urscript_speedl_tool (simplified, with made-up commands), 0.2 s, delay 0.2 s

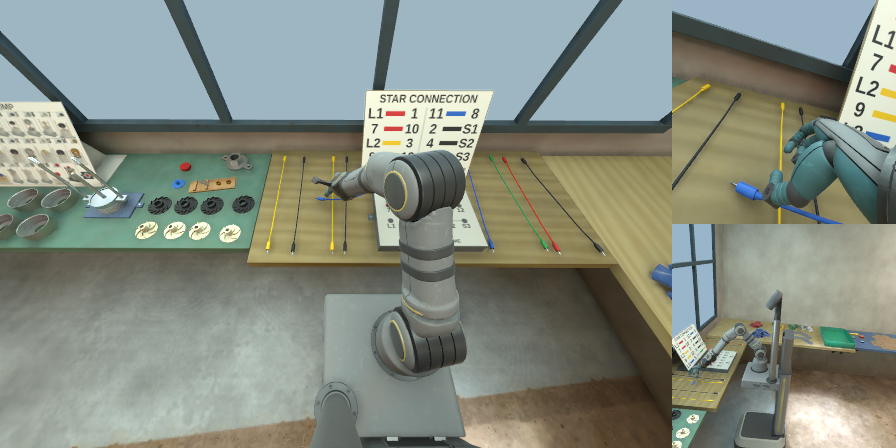R -24 619 551, -43 89 17, 37 0 93, 16, tips 14 19 90, 14 59 91, 5 37 62. Base. Head 0 57. Camera 664, 0 84 54, 100 0 0

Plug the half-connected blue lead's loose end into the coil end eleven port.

speedl(in_tool([-0.005, -0.031, 0.045, -0.02, 0.05, 0.01]), a=5)
rq_move(202)
set_thumb([0.000, 0.000, 0.000])
set_index([0.000, 0.000, 0.000])
set_middle([0.000, 0.000, 0.000])
set_base([0.000, 0.000, 0.00])
set_head([0.00, 0.00])
